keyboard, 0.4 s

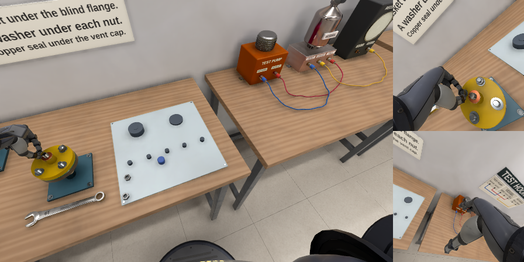R 215 94 397, 0 100 0, -17 0 99, 96, tips 15 -12 123, 21 106 124, 4 106 125, -13 107 122, -28 104 102. L -480 471 286, 0 100 0, 31 0 -95, 6, tips 17 -31 124, 16 -60 125, 7 -45 63, -10 -43 56, -22 -42 51. Camera 603, 0 79 61, 100 0 0

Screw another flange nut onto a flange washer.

L> a2 f2 w1 k2 l1 x2 thumb 1 14 4 index -2 -13 4
